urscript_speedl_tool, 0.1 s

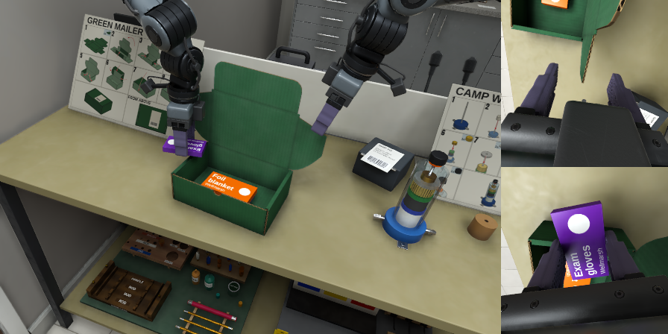R -118 486 701, 0 100 0, 13 0 99, 51. L 189 363 649, -25 96 12, 43 0 90, 66. Base. Camera 599, 5 61 79, 100 -8 0

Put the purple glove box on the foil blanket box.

speedl(in_tool([-0.243, -0.063, 0.004, 0.00, 0.02, 0.60]), a=5) # right
rq_move(121) # right
speedl(in_tool([0.000, 0.000, 0.000, 0.00, 0.00, 0.00]), a=5) # left
rq_move(76) # left
set_base([0.000, 0.000, 0.00])
